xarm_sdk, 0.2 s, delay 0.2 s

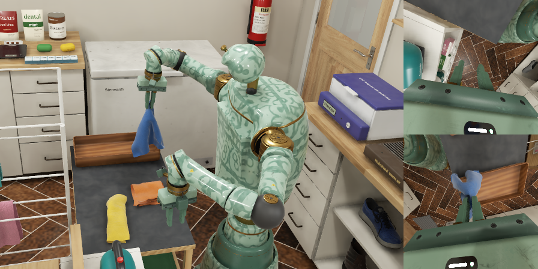R 378 -300 269, 8 -1 -100, 100 1 8, 8. L 402 296 169, 0 0 -100, -98 -17 0, 31. Base. Camera 712 1372 1132, -28 -82 -50, -96 28 8
right.set_servo_cartesian([377.6, -300.3, 269.3, 175.2, 0.4, 90.6])
right.set_gripper_position(63)
left.set_servo_cartesian([402.0, 295.7, 169.2, 179.8, -0.1, -80.0])
left.set_gripper_position(238)
base.move(0.0, 0.0, 0.0)

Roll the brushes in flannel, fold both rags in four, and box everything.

right.set_servo_cartesian([385.3, -247.2, 294.1, 172.6, 0.3, 90.6])
right.set_gripper_position(42)
left.set_servo_cartesian([401.9, 295.7, 169.3, 179.8, -0.1, -80.0])
base.move(-0.1, 0.0, 0.0)
